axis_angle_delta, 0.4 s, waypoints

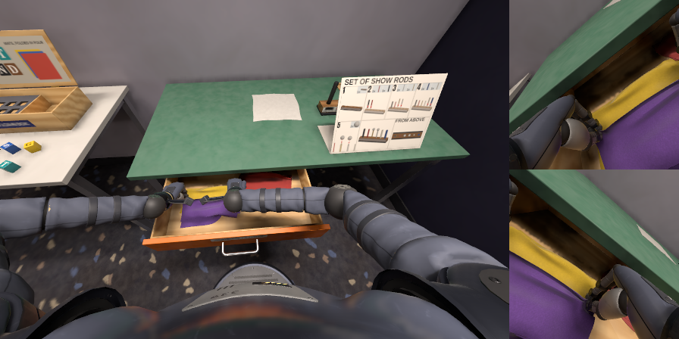R 478 70 699, 7 3 -100, 100 3 8, 0, tips 15 37 125, 22 48 125, 5 48 126, -13 47 122, -27 49 109. L 472 282 699, 8 -3 -100, -100 -2 -8, 0, tips 14 -36 126, 21 -49 125, 4 -49 126, -13 -47 121, -27 -49 110. Base. Head -3 54. Camera 123 -4 1380, 58 -3 -81, -5 -100 0

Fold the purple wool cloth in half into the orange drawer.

right position: 0.1 0.0 0.0; rotation: -0.20 -0.98 0.02 0.3; thumb: 0.3 2.5 -1.0; index: -0.3 -1.2 -0.5; middle: -0.1 -0.7 -0.4; ring: 0.0 0.0 0.0; little: 0.0 0.0 0.0
left position: 0.2 0.0 0.0; rotation: 0.39 -0.92 0.02 0.1; thumb: 0.3 -2.7 -1.1; index: -0.1 1.4 -0.6; middle: 0.1 0.8 -0.4; ring: 0.0 0.0 0.0; little: 0.0 0.0 0.0
base: 0.0 0.0 0.0
